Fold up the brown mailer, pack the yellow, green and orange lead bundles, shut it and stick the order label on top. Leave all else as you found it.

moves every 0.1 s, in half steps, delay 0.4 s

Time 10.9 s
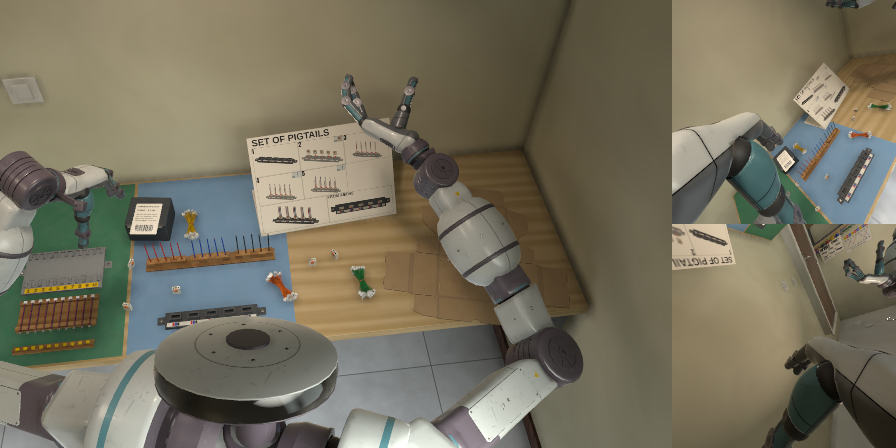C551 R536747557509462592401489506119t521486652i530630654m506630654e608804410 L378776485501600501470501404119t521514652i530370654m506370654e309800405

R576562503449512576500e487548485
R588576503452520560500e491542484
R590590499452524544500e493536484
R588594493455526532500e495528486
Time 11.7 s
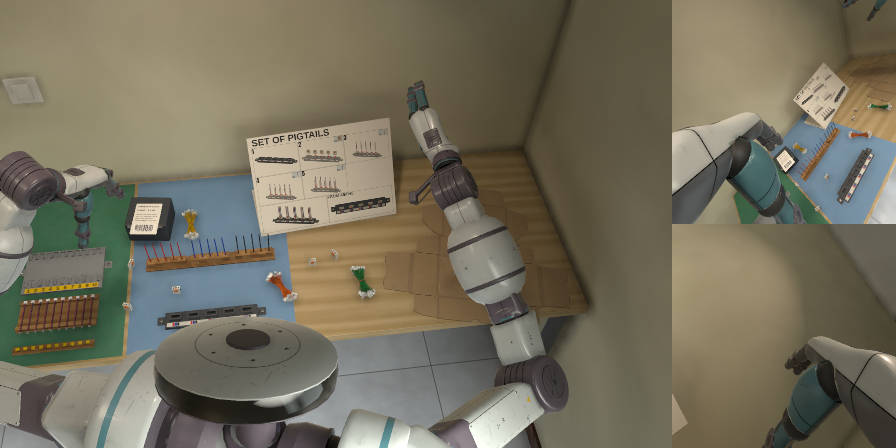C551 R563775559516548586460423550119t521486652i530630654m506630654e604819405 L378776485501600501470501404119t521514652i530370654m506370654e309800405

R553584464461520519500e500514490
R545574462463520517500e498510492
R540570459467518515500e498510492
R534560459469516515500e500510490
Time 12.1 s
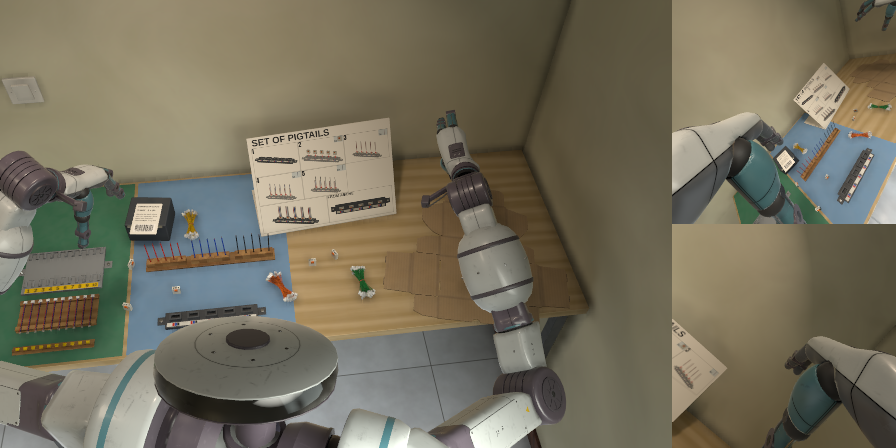C551 R579797554517575564485438577119t521486652i530630654m506630654e604824402 L378775485501600501470501404119t521514652i530370654m506370654e309800405

R530556459472514513500e500508492
R523548461474512511500e500506494
R519540463478510509500e498506496
R515536467480510509500
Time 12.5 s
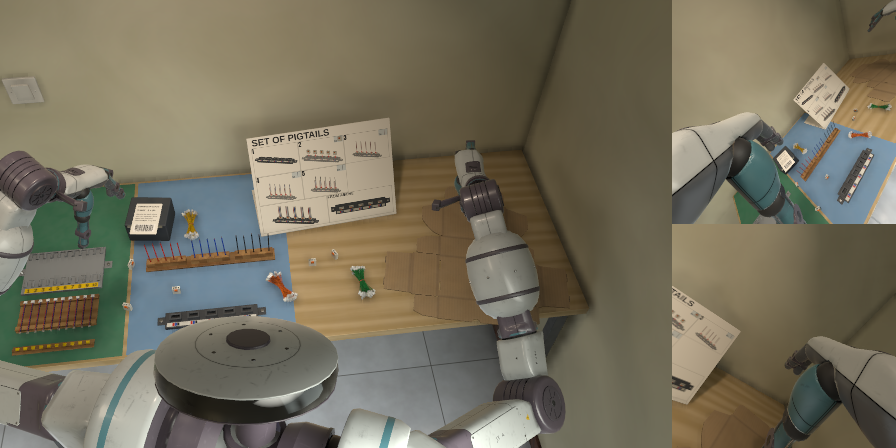C551 R590817543512592538506461592119t521486652i530630654m506630654e604828398 L378775485501600501470501404119t521514652i530370654m506370654e309800405

R511530472482508507500
R509524476486506505500
R507518482490504504500
R507512486492504504500e496504502
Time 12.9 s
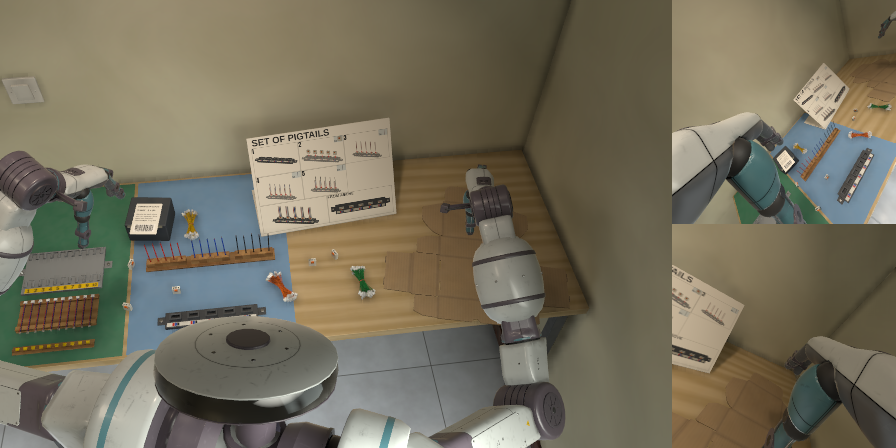C551 R595827534506598520517479596119t521486652i530630654m506630654e604830396 L378776485501600501470501404119t521514652i530370654m506370654e309800405

R504506492494502502500
hold
hold
hold
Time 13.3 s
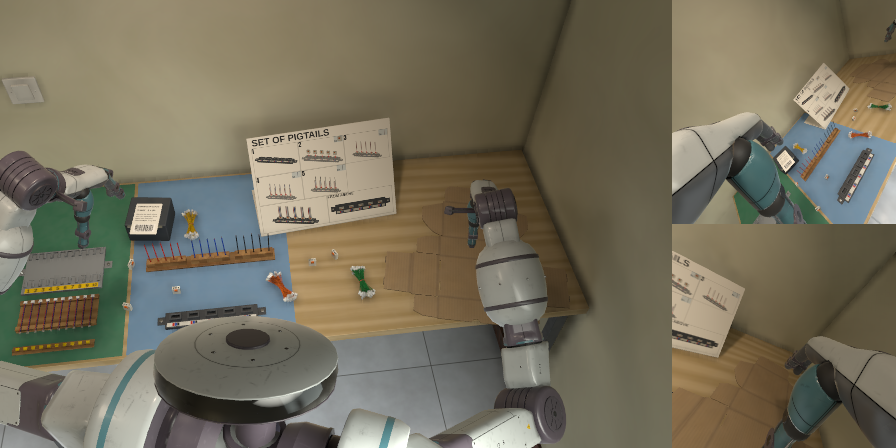C551 R596832529503599510522489597119t521486652i530630654m506630654e604830395 L378776485501600501470501404119t521514652i530370654m506370654e309800405

hold
L502504502
L506508508500502498500e504506504
L512514512e506512508
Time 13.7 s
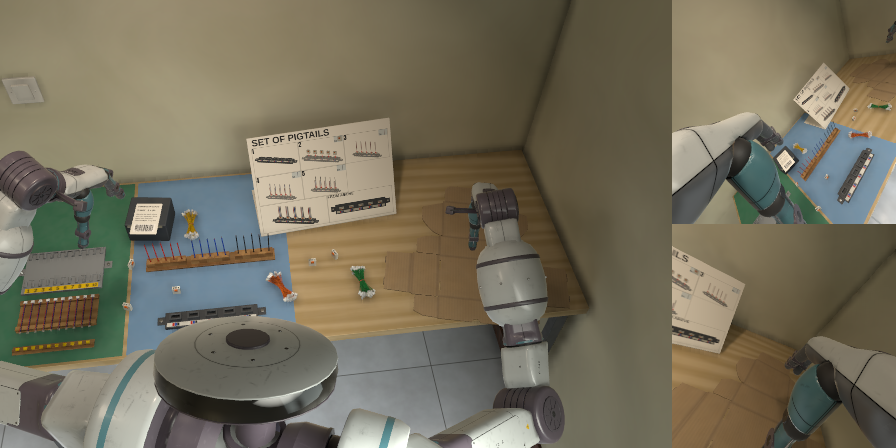C551 R596833528502600508522491597119t521486652i530630654m506630654e604830396 L378776485501600501470501404119t521514652i530370654m506370654e309800405

L515518517498504498500e508514512
L519524519498506498500e509516514
L523526523498506496500e511518516
L531532525498506496500e513522518
L537534527498508496500e515524521
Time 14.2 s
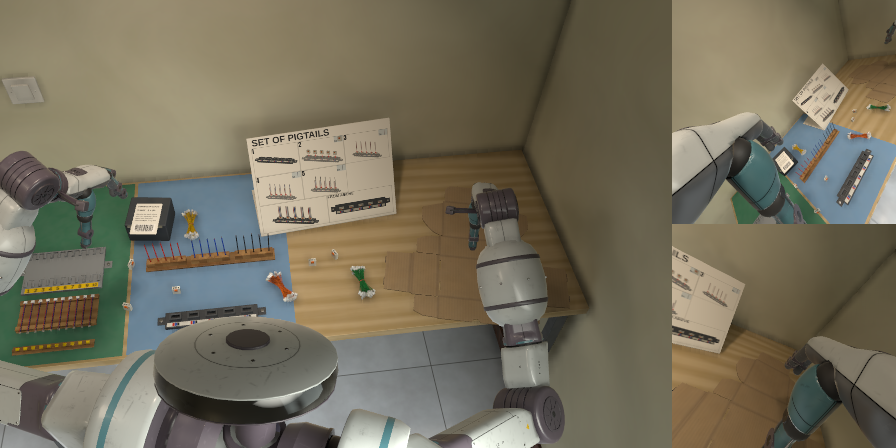C551 R596833528502600508522491597119t521486652i530630654m506630654e604830396 L380778486502600500469501405119t521514652i530370654m506370654e310802406

L541540530498510496500e519526525
L547542532500510494500e523528527
R500500500 L555544534500512494500e525530531
L563544534500514494500e527528533
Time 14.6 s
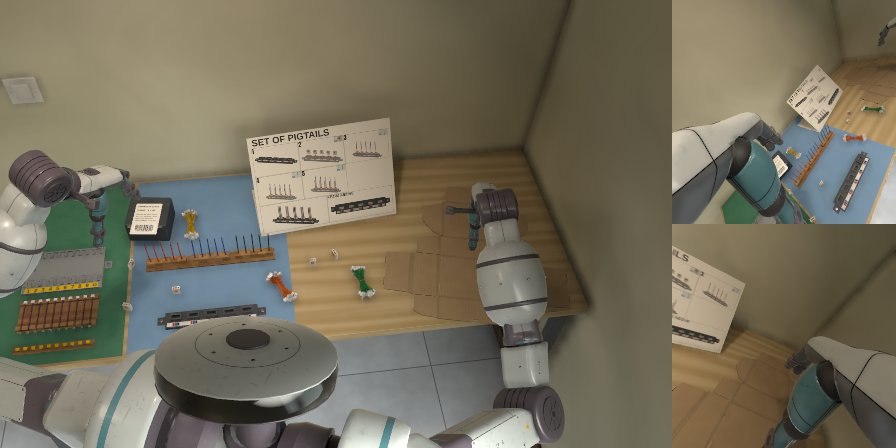C551 R596832528502600509522491597119t521486652i530630654m506630654e604830396 L386784491504600498465500406119t521514652i530370654m506370654e312806410

L569546533500514496500e531526537
L575544531500514496500e533526541
L579546529500514496500e535524541
L583546527500516496500e535522541
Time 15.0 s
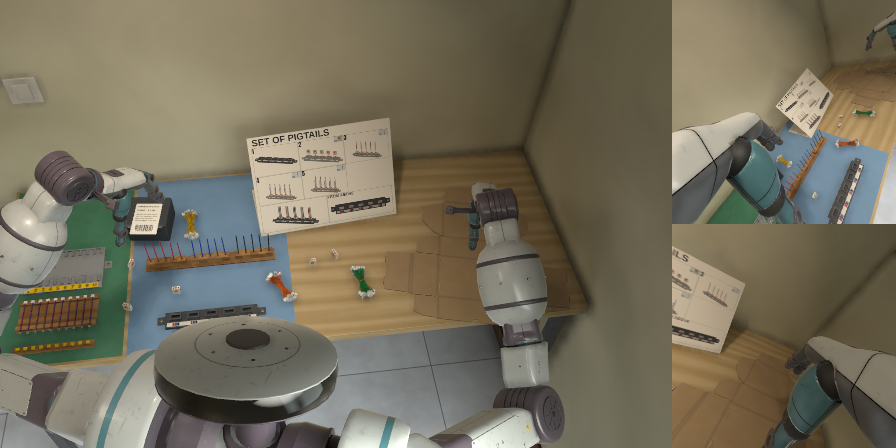C551 R596833528502600508522491597119t521486652i530630654m506630654e604830396 L397793498507600496457500410119t521514652i530370654m506370654e317811417

L587542523502518498500e536516543
L589544519504518498500e536514543
L589540517504518498500e534510543
L590538513504518500500e534506543
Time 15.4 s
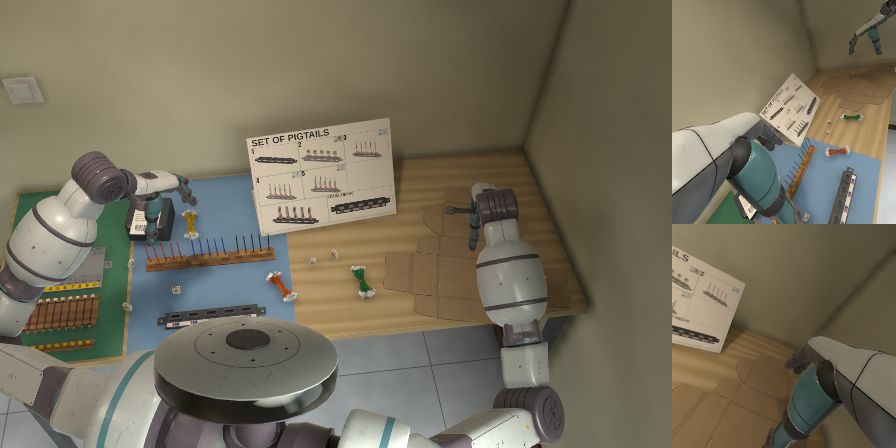C551 R596833528502600508522491597119t521486652i530630654m506630654e604830396 L411802504508600494449499414119t521514652i530370654m506370654e322814424

L588536511504516500500e535502541
L584534507504516500500e533498537
L578534503504516502500e531496535
L572530501504516502500e529494533
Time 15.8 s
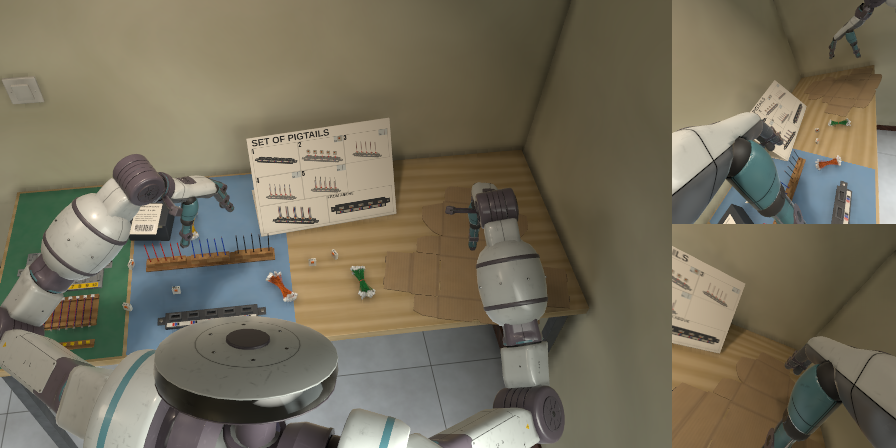C551 R596833528502600508522491597119t521486652i530630654m506630654e604830396 L432812509507600494436500423119t521514652i530370654m506370654e333817437

L566526498504514502500e525494531
L558524498504512502500e523492529
L552522498504512502500e519492525
L544520498504510502500e517492521
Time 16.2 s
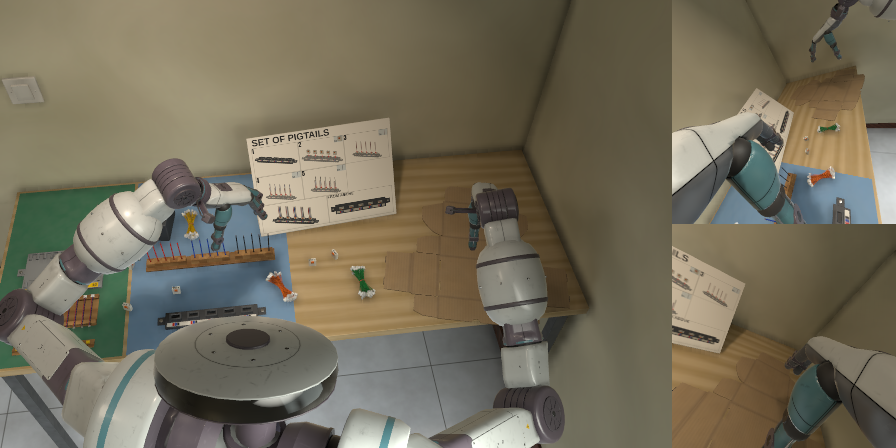C551 R596833528502600508522491597119t521486652i530630654m506630654e604830396 L450820510504600496427500431119t521514652i530370654m506370654e340815445

L534516497504508500500e513492516
L526512497502508500500e510494512
L520508497502506500500e510494510
L514504499e506496506
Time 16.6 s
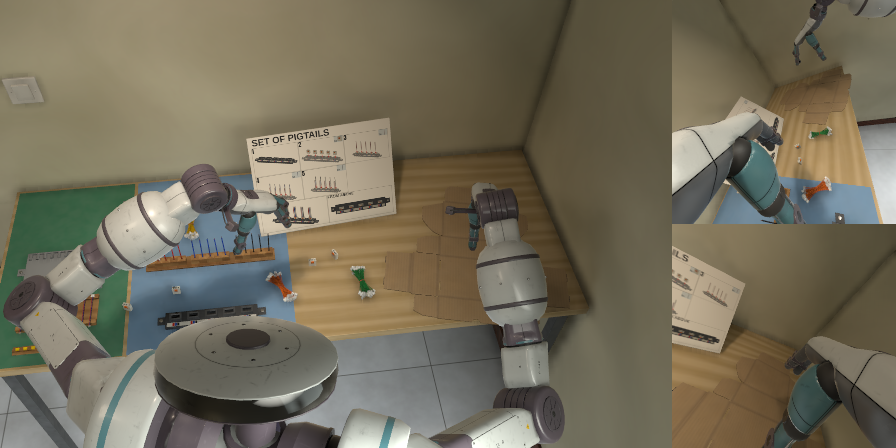C551 R596833528502600508522491597119t521486652i530630654m506630654e604830396 L461824510501600498422500438119t521514652i530370654m506370654e344814450

L506504498500502500500e502498502
hold
hold
hold
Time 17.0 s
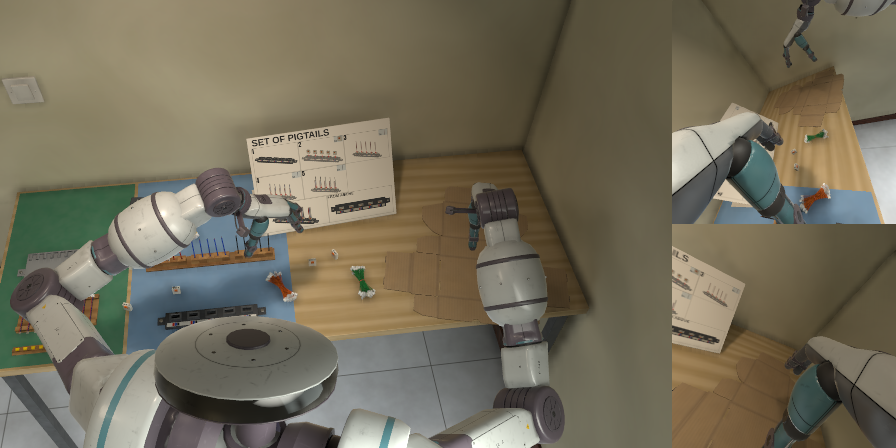C551 R596832528502600509522491597119t521486652i530630654m506630654e604830396 L467827510500600500418500442119t521514652i530370654m506370654e347812454

L544530512500508500500t500499500i500501500m500502500
L587560523500516500500t500495501i500505501m500505500
L609578528500518500500t500492501i500508501m500508500
L609574530502518500500t500490501i500509501m500510500
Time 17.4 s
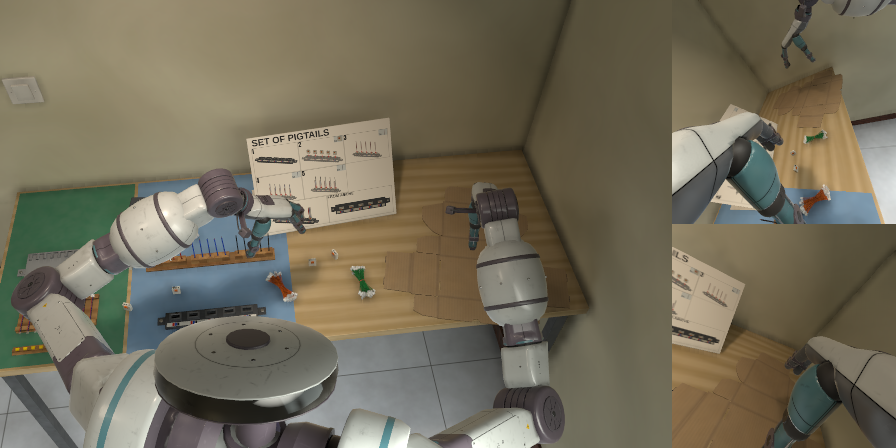C551 R596833528502600509522491597119t521486652i530630654m506630654e604830396 L468828510500600500418500443119t521514652i530370654m506370654e347812454

L605572526502520500500t500490500i500510500m500511500
L603570526502520500500t500490500i500510500m500511500
L605572526502518498500t500490500i500510500m500511500
L605574526502518498500t500489500i500510500m500510500
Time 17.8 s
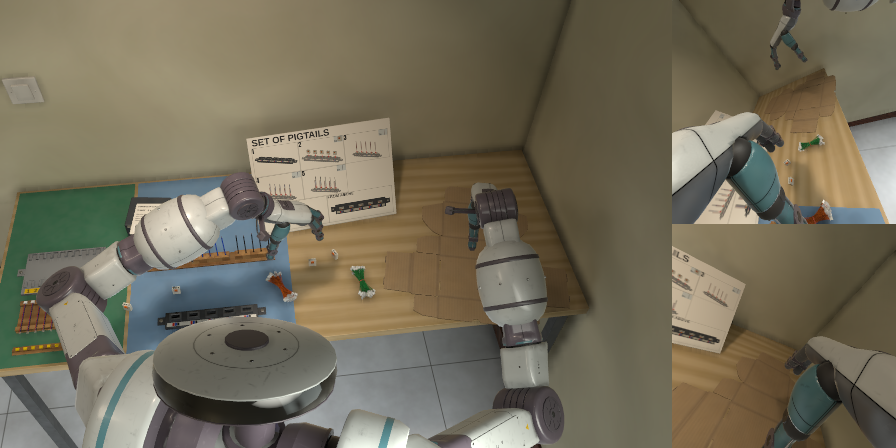C551 R597833528502600508522491597119t521486652i530630654m506630654e604830396 L485840514500600499412500452109t522507653i530378655m506377654e365822461

L603572526502518498500t500489500i500510500m500511500
L593564525502516498500t500489500i500510500m500510500
L558540514502510500500t500494500i500503500m500502500
Lt500502500m500501500
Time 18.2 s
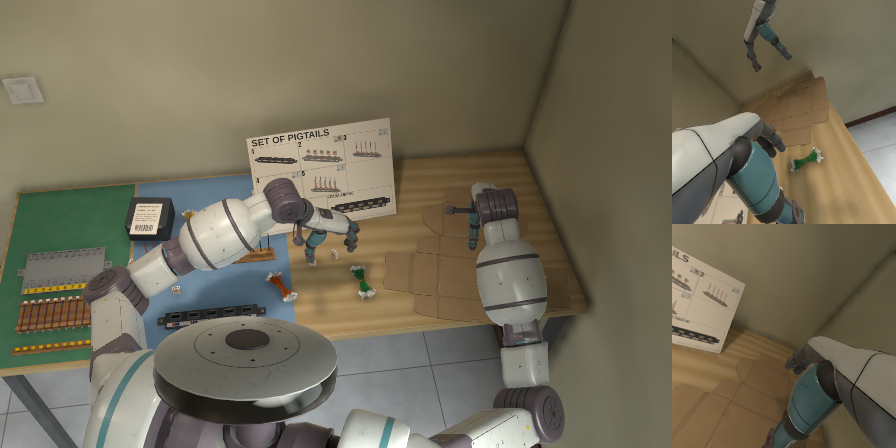C551 R596832528502600509522491597119t521486652i530630654m506630654e604830396 L505853519500600499407499463086t522496653i530389655m506389654e381827465

Lt500501500i500502500m500502500
L496500500t500498500m500501500
Lt501485499i500510499m500504499
L502510502t500499500i500501500m500502500
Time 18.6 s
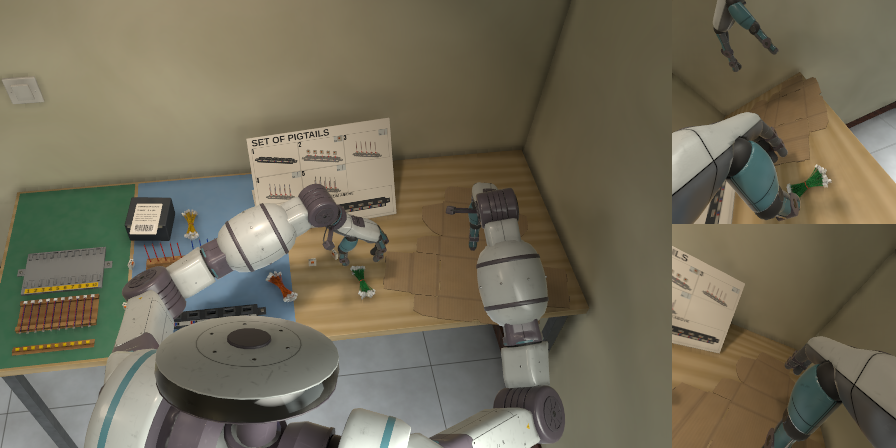C551 R597833528502600508522491597119t521486652i530630654m506630654e604830396 L523866524499600499403499474062t522483653i530400655m506400654e400831468

L506550500t499499500i500502500m500505500e502514492
L510592500t499500500i500502500m500504500e507530482
L506604500t500496500i500504500m500505500e509536476
L502590500t500495500i500504500m500501500e507532478
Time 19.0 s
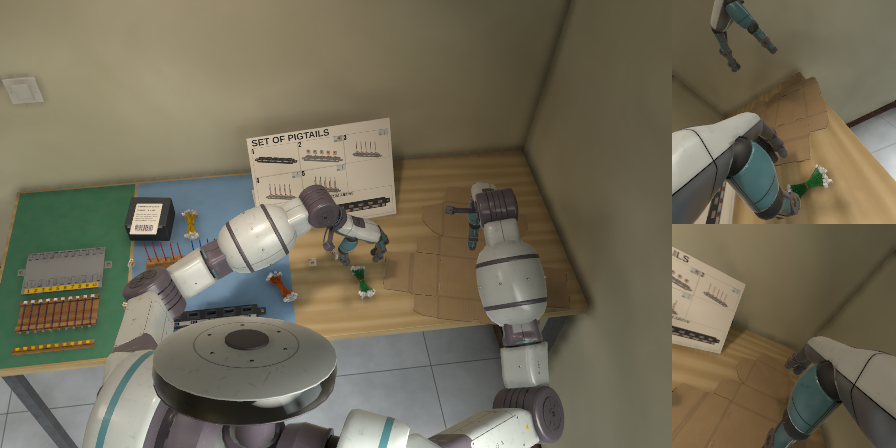C551 R596833528502600509522491597119t521486652i530630654m506630654e604830396 L523866524500600500403500474052t522477653i530406654m506403654e399832468

L502562500t501487498i500509498m500504499e505522484
L502542498t500499500i501500500m500501500
L500518500i500497500
Lt499506501
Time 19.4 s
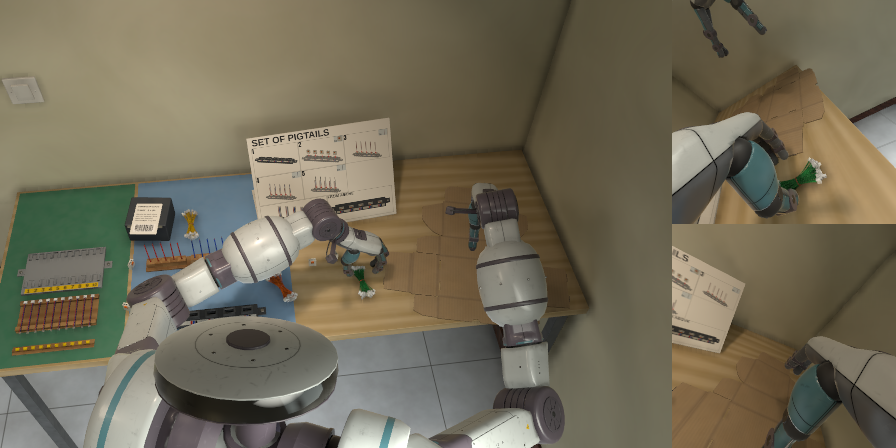C551 R596833528502600508522491597119t521486652i530630654m506630654e604830396 L524882524499600499403499474049t521477653i530408655m506407654e401837465

Li500496501
L500504500
L500504500500500500500t500499500i500499501m500501500
L500506500t500495500i500503500m500504500
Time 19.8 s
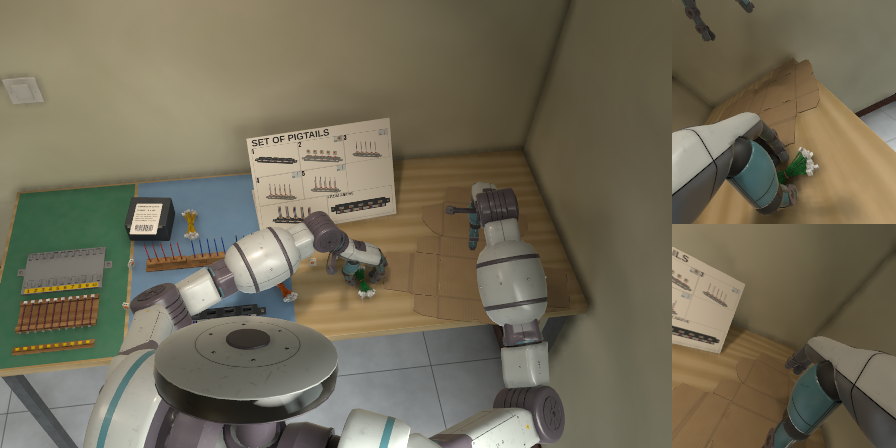C551 R596832528502600509522491597119t521486652i530630654m506630654e604830396 L524891524500600500403500474043t522473653i530412654m506409654e402840463

Li500504500
L500508500t500495500i500504500m500504500
Lt500495500i500504500m500504500
Lt500495500i500505500m500504500
Lt500495500i500505500m500504500
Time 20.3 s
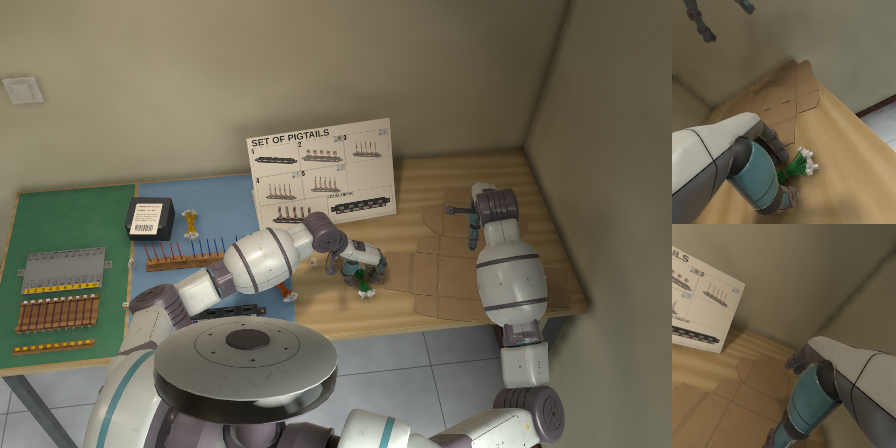C551 R596833528502600509522491597119t521486652i530630654m506630654e604830396 L524891524501600500403501474041t521473653i530412654m506411654e402840462

Lt500494500i500505500m500504501
Lt500494500i500506500m500504501
Lt500494500i500507500m500505500
Lt500493499i500507499m500506499
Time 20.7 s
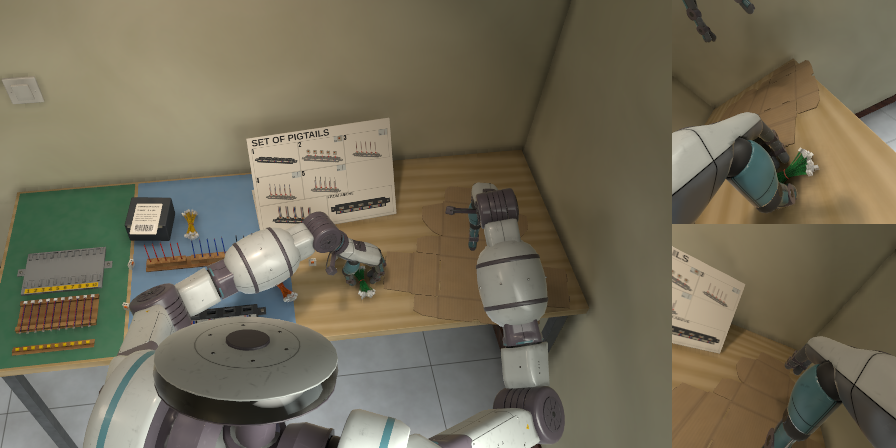C551 R596833528502600509522491597119t521486652i530630654m506630654e604830396 L525891524500600500403500474034t521470654i530415655m506416654e402840463

Lt500493499i500508499m500506499
Lt500499500m500501500
Lt500495498i500503499m500501499
Lt502483495i500509497m500505498
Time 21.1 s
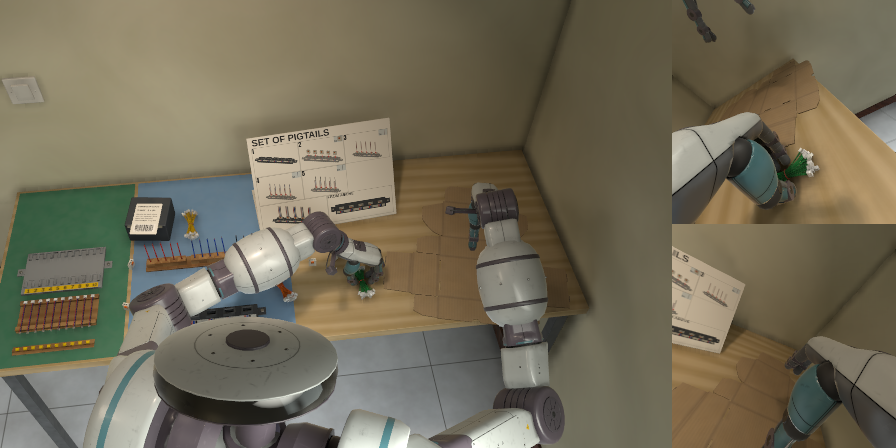C551 R596833528502600509522491597119t521486652i530630654m506630654e604830396 L525891524501600500403501474023t521464654i530420655m506422655e402840463

L498504500t503471490i500516494m500509496
L496478500t504469489i499519493m500511496
L494446500t503470489
L484416501i499519493m501512495
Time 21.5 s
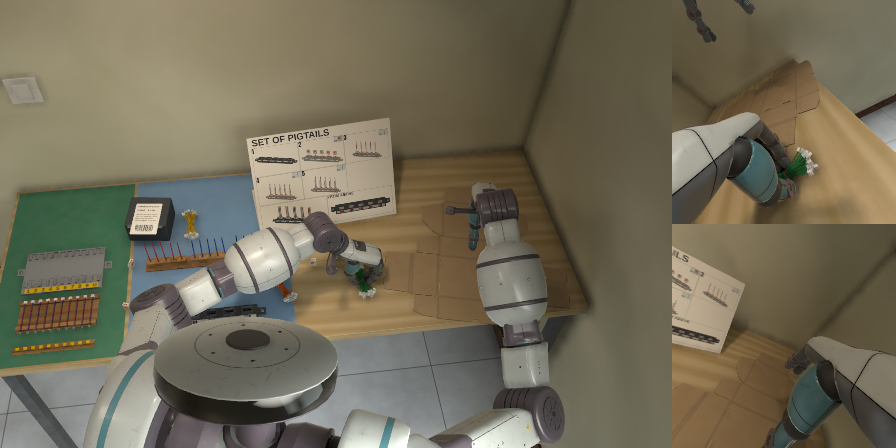C551 R596833528502600509522491597119t521486652i530630654m506630654e604830396 L525891524500600500403500474019t521463654i530424655m506424655e402840463

L464414499500502500500
L430444499i501518493
L402478498498504500500
L388498498498506500500e407484481
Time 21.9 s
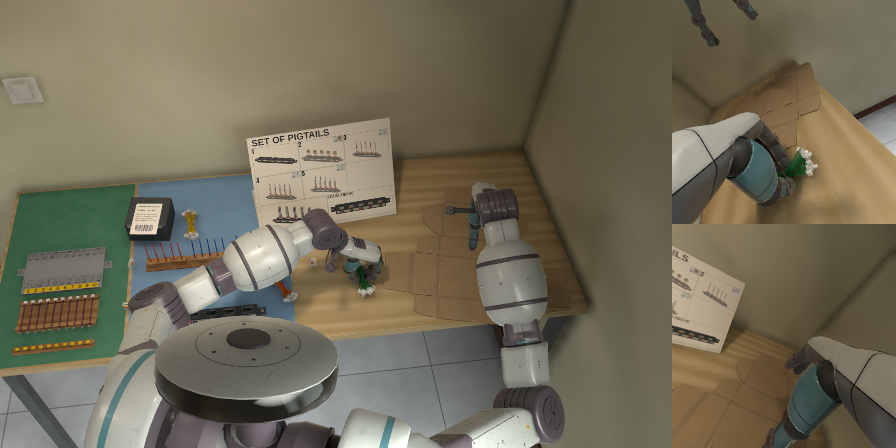C551 R596833528502600509522491597119t521486652i530630654m506630654e604830396 L524886524500600500403500474015t521460653i529425654m506424654e401839464

L388502498498506500500
L388500500498504502500
L388502498498504502500
L388502498498504500500
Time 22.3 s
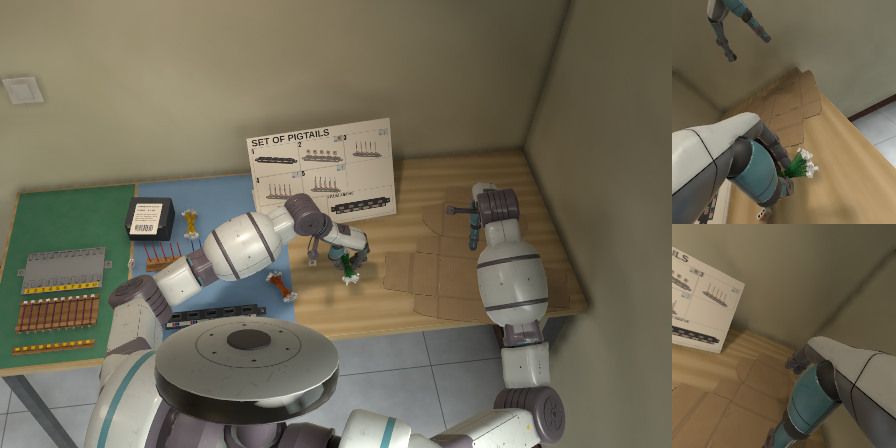C551 R597833528502600509522491597119t521486652i530630654m506630654e604830396 L511873524500600501403501476015t520461653i530427654m507424654e388834464

L386502498498506500500
L386504498
L388502498498504502500t505469488i499516494
L388502498498504500500e427464463
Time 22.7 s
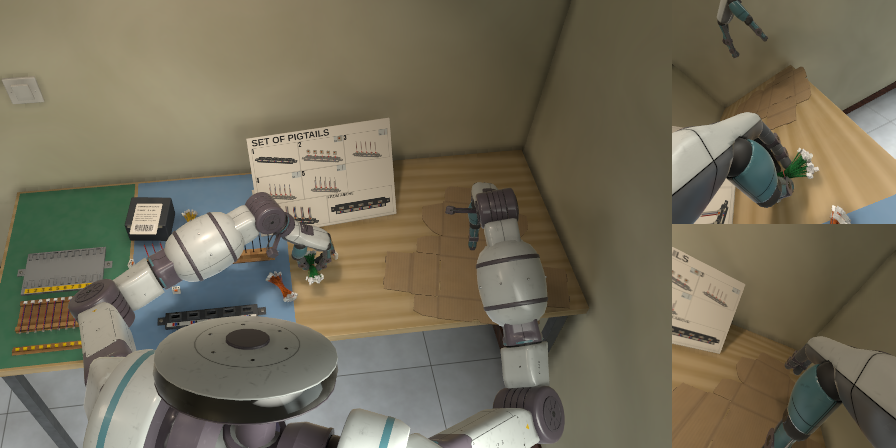C551 R597833528502600509522491597119t521486652i530630654m506630654e604830396 L484873524500600501402500479015t520461653i530427654m507424654e364830455

L388502498498506500500
L388502498
L390506498498504502500
L398520498498504502500
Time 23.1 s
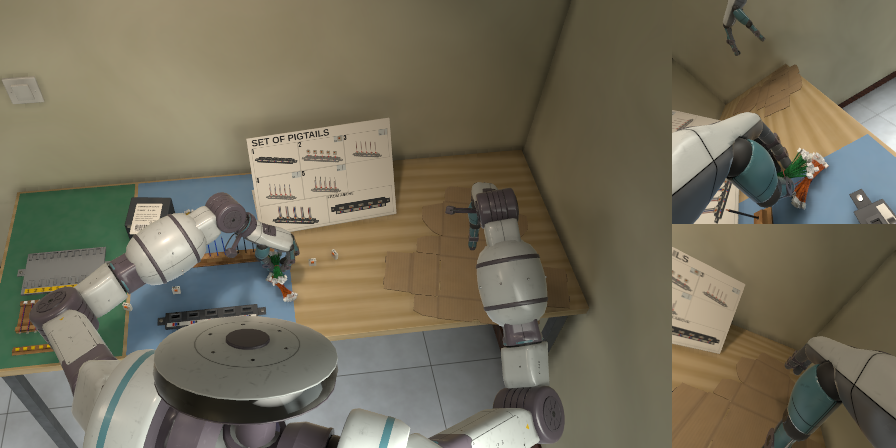C551 R596833528502600509522491597119t521486652i530630654m506630654e604830396 L460873523500600501401500483015t521461653i530427654m507424654e347823447

L410540499498504500500
L444570498
L480586501
L500570500
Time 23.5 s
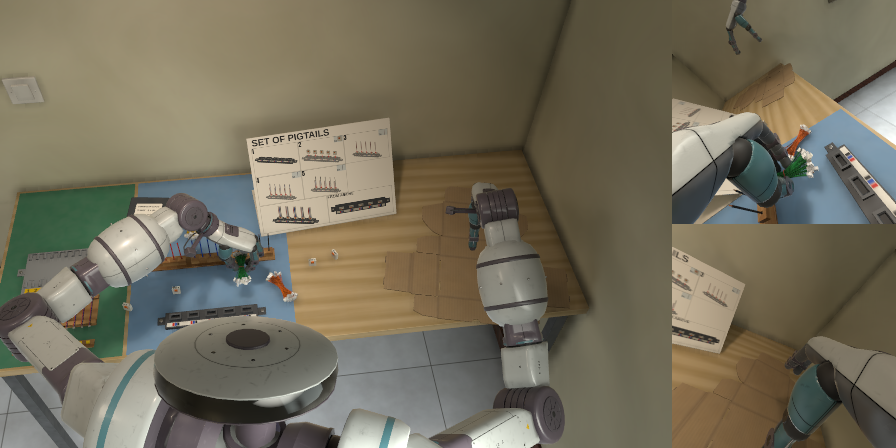C551 R596833528502600509522491597119t521486652i530630654m506630654e604830396 L436874523500600501401500486015t521460653i530426654m507424654e334817438

L502538500e506508502
L500512500
hold
hold
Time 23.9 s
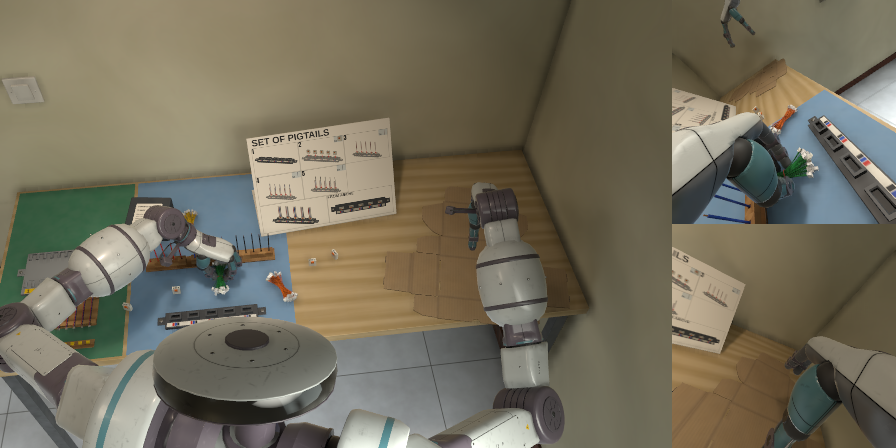C551 R596833528502600509522491597119t521486652i530630654m506630654e604830396 L425887522501600500401501488015t521460653i530426654m507424654e332819434

hold
Lt506470489
Re480518507
Re459536517
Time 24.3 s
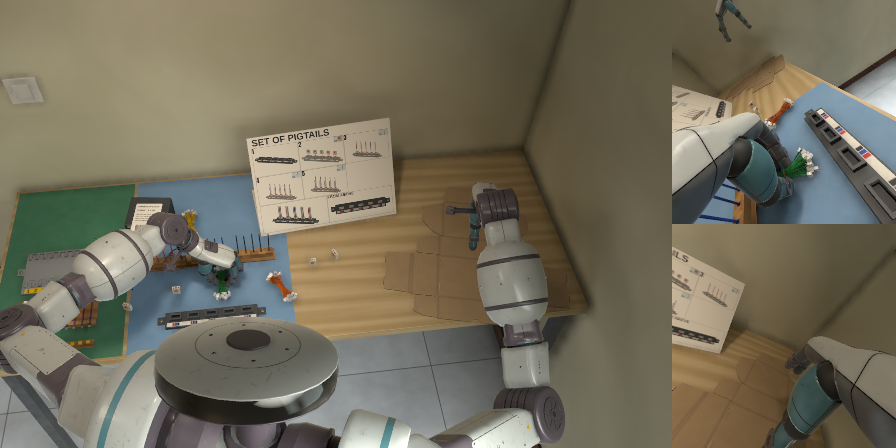C551 R597833528502600509522491597119t521486652i530630654m506630654e604830396 L426891523500600500401500487015t521460653i530426654m507424654e333820435

Re451542520
Re449538522
R500498502e447536524
Re445532524
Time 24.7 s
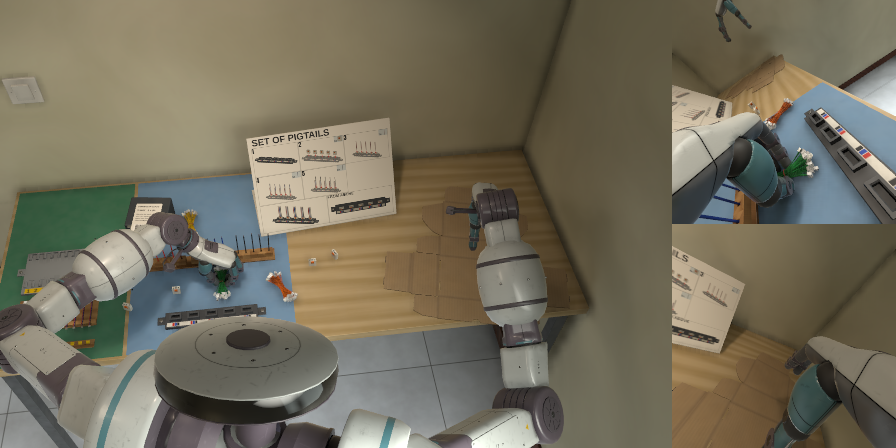C551 R597832528502600509522491597119t521486652i530630654m506630654e600834397 L426891523500600500401500487015t521460653i530426654m507424654e333820435

Re459522517
R500500500
hold
hold
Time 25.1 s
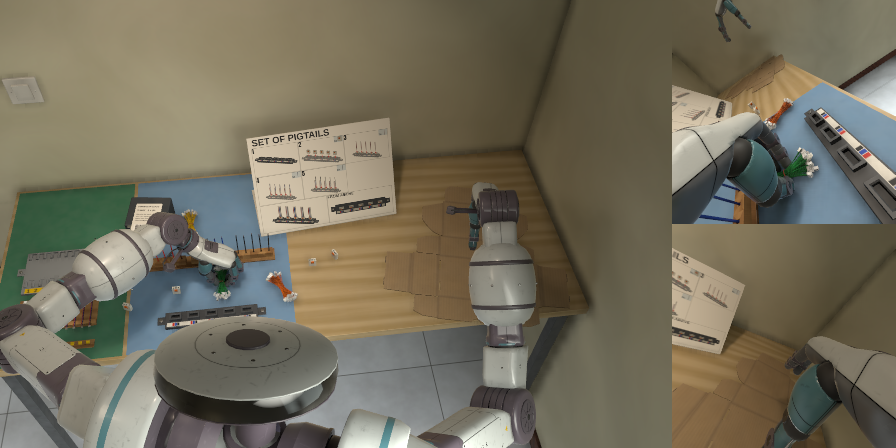C551 R596832528501600509522491597119t521486652i530630654m506630654e592840401 L426891523500600500401500487015t521460653i530426654m507424654e333820435

hold
hold
R542520502496498500500 Lt503483495i499509497m500507497
R584540503492496502500 Lt500498500i500501500m500501500
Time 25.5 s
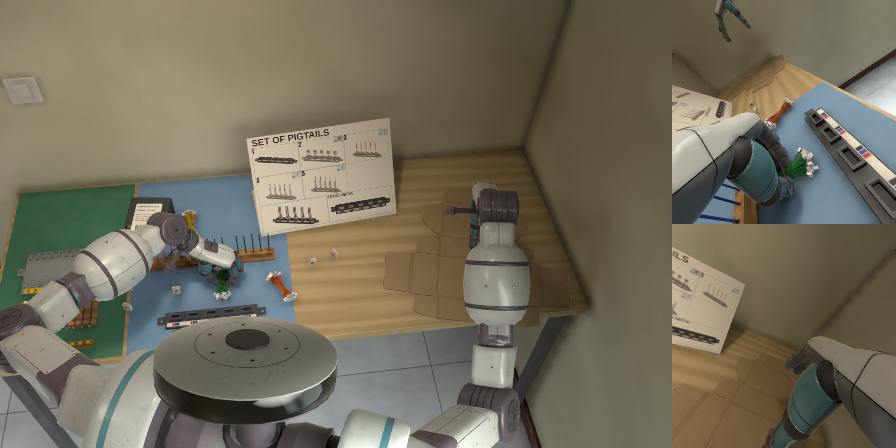C551 R597833528502600509522491597119t521486652i530630654m506630654e587843403 L426891523500600500401500487015t521460653i530426654m507424654e333820435

R606548502490496504500 Lt500501500i500499500m500499500
R606546502490496502500
R602544502490496502500 Lt500501500i500499500
R600544500492496502500 L498502498i500499500m500499500
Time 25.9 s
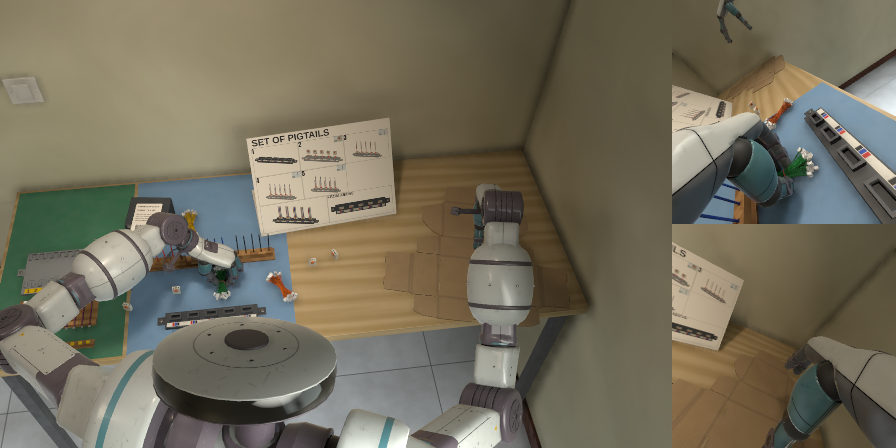C551 R605837528502600505521494598119t521486652i530630654m506630654e589841402 L426891523500600500401500488016t521461653i530425654m507423654e333820435

R602544500492496500500 L498478500t500505500i500496500m500496500
R602548500490494500500 L500446500t501509500i500490500m500491500
R600548502492494500500 L500416502t501511500i500488500m499489500
R594556499492496500500 L504410500t500510500i500488500m499489500
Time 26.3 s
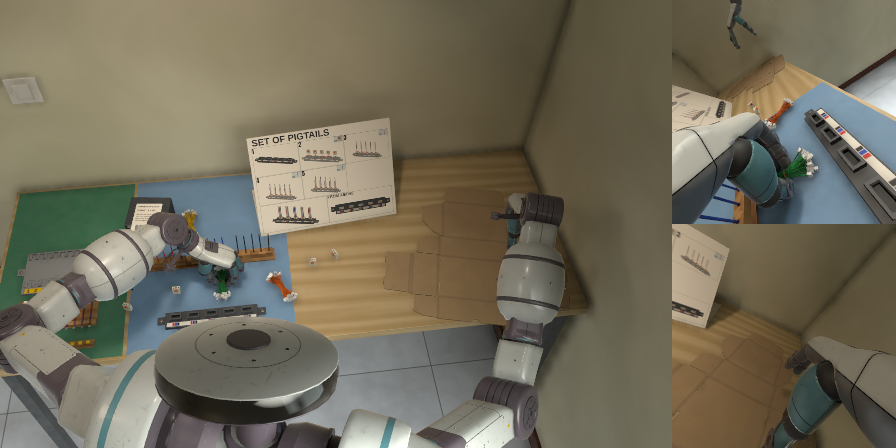C551 R627847527499600497517503598119t521486652i530630654m506630654e595834403 L426891523500600500401500487019t521462653i530424654m507422655e333820435

R576572499494498500500 L520418503498494500500t500509500i500490500m499490500
R556588502496498498500 L544434508498488502500t500510500i500490500m500490500
R530600503 L576462511498480502500t500511500i500489500m500490500
R512594502 L599484516498472502500t500511500i500489500m500489500
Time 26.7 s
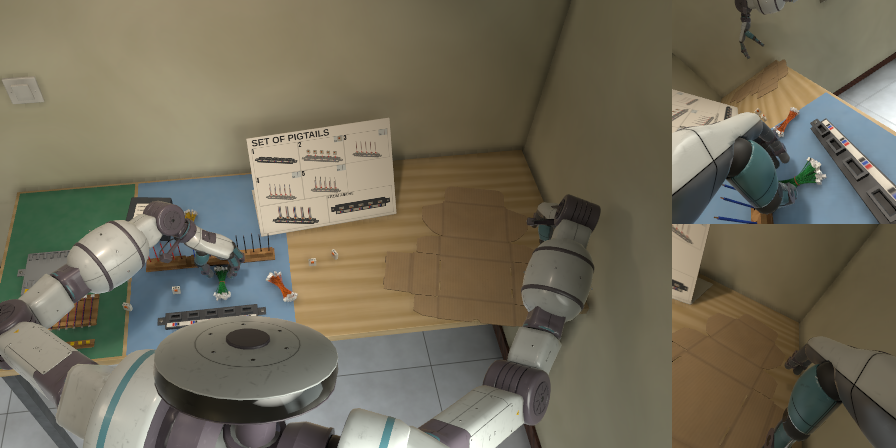C551 R648858527498599490513510599119t521486652i530630654m506630654e599823408 L426876523500600500401500487042t521474653i530411654m506410655e331815435

R502560500 L612494514498468502500t500511500i500489500m500489500
L612492514500468502500t500511500i500489500m500489500e560526546
L610490514500468502500t500511500i500489500m500489500
R498500498500500500500 L610494514500468502500t500511500i500489500m500489500
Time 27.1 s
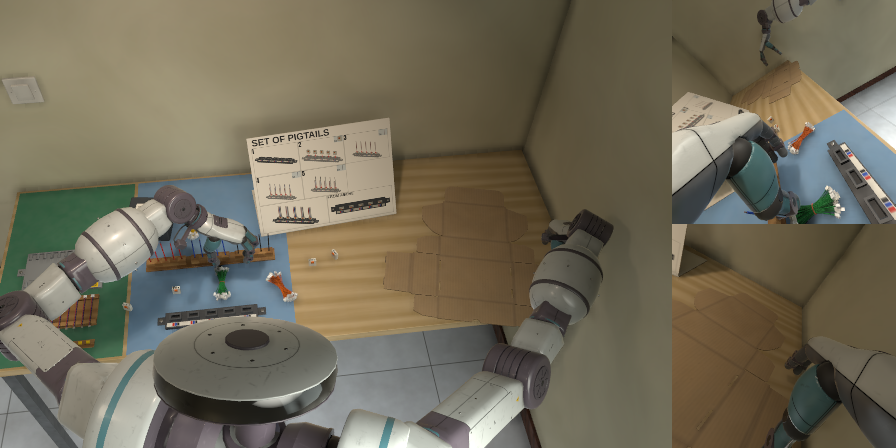C551 R656877527498599488512513598119t521486652i530630654m506630654e597819413 L441866525499600498404499473068t521486653i530398655m506397655e337816442

L612496514500468502500t500511500i500490500m500489500
L611496516500468502500t500511500i500490500m500490500
L611494516500468502500t500510499m500491500
L612494514500468502500i500495499
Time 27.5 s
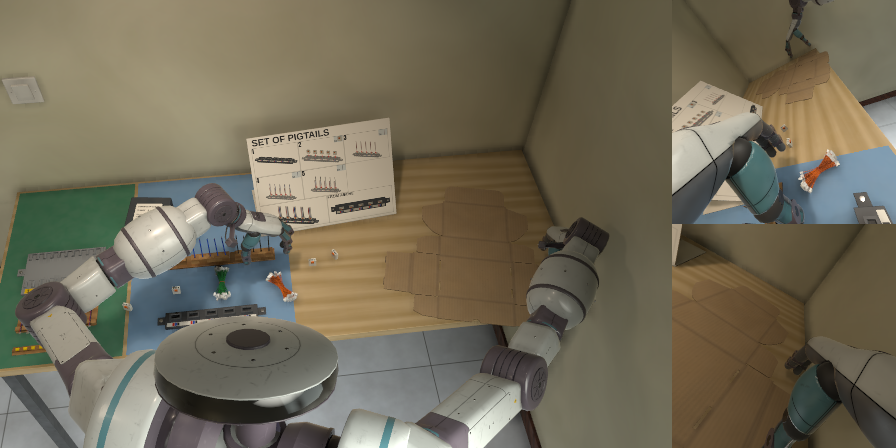C551 R656879527499599488512512599119t521486652i530630654m506630654e597821412 L461865527498600496411496454093t521498653i530385655m506384655e347821450

L612494514500468502500
L612494514502468504500e609512536
L612494514502468504500e613506534
L611494516500468502500e617504528
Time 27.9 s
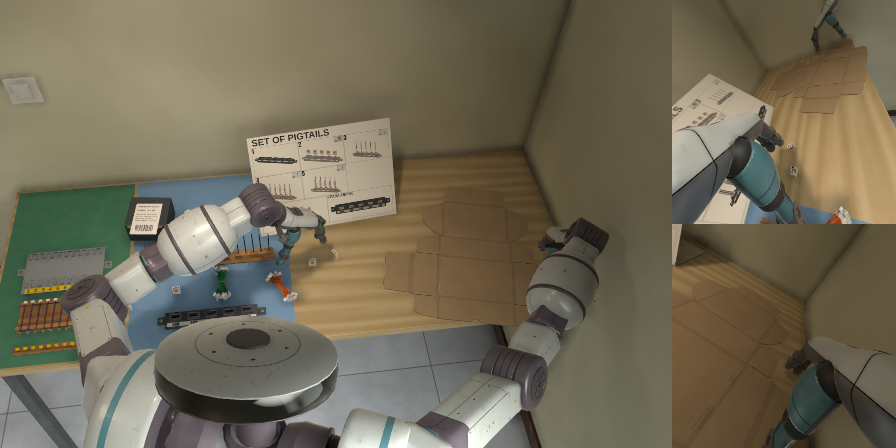C551 R656880527498599488512512599119t521486652i530630654m506630654e597821412 L488863531498600493427494432119t521513652i530372654m506371655e373829461

R500502500 L610496514500468502500e621502522
L610494514500468504500e625494519
L612496514500468504500e630490515
L612496514500468504500e630484509
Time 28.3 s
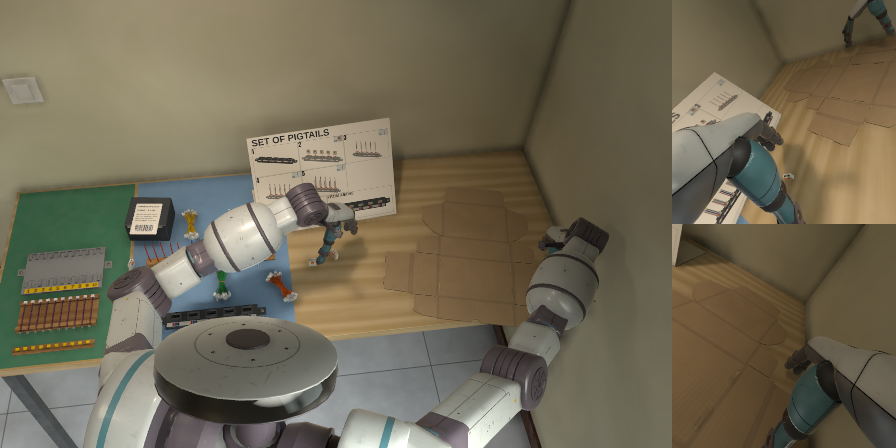C551 R656880527498599488512512599119t521486652i530630654m506630654e597821412 L512862534498600491446491416119t521514652i530371654m506370655e397830468

L610500514502468504500e630480503
L608508514502470502500e628476495
L592538511500474502500
L570564509502480502500
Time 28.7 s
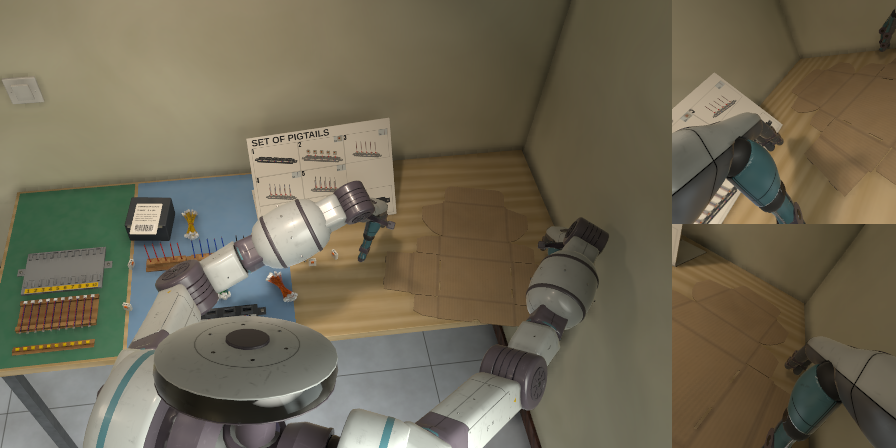C551 R656880527498599488512512599119t521486652i530630654m506630654e597821412 L533861537498599489465489407119t521514652i530370654m506370655e418829471

L536588503
L510588500
L498558502
L498522500
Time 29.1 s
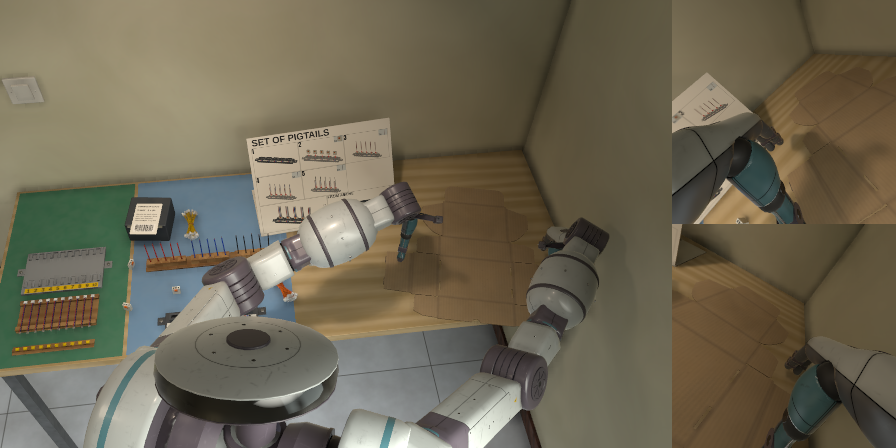C551 R656880527498599488512512599119t521486652i530630654m506630654e597820412 L554865539498599487485487402119t521514652i530370654m506370655e445824470

hold
hold
hold
hold
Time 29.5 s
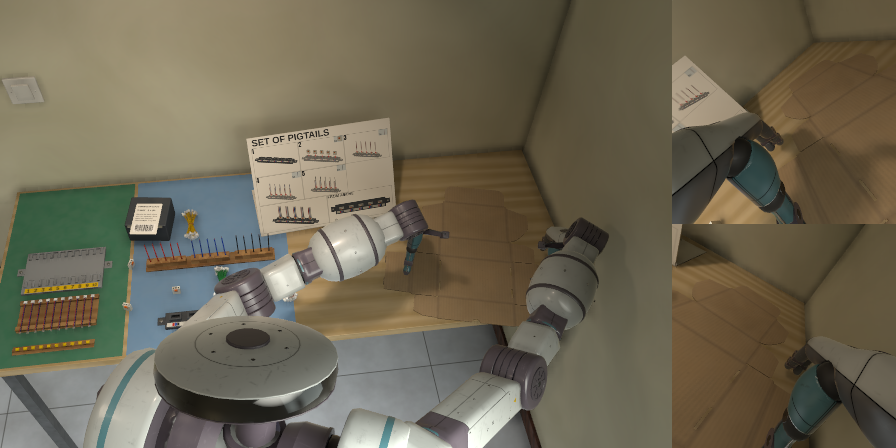C551 R656879527498599488512512599119t521486652i530630654m506630654e597820412 L557879540498599488488488402119t521514652i530370654m506370655e452829466

R498528498 L500530498
R498554494 L500554496e502514490
R498556494 L500556494e500516492
R502534496 L500532496
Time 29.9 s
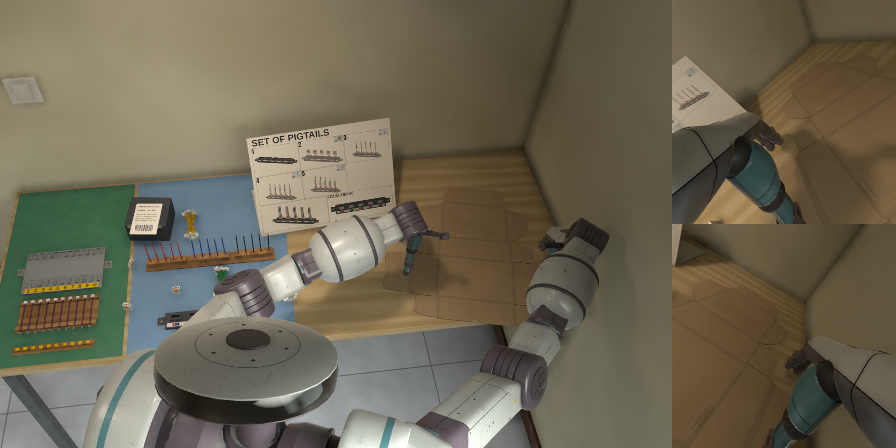C551 R656880527498599488512512599119t521486652i530630654m506630654e597820412 L557880540498599488487488402119t521514652i530370654m506370655e452829466

R500522494 L498522494
R498518494 L498518494
R500518496 L500518496
R500518498
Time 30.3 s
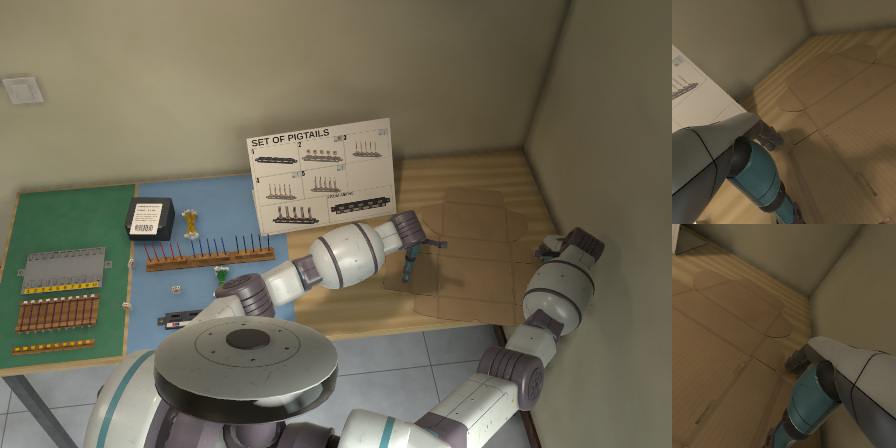C551 R656889526498599488512512599119t521486652i530630654m506630654e595822413 L557889539498599488487488402119t521514652i530370654m506370655e452832464

Rm500497501 L500516502m500503501
Lm500503501
R500514496m500497502 L498514498m500503501
R499508486 L498508488
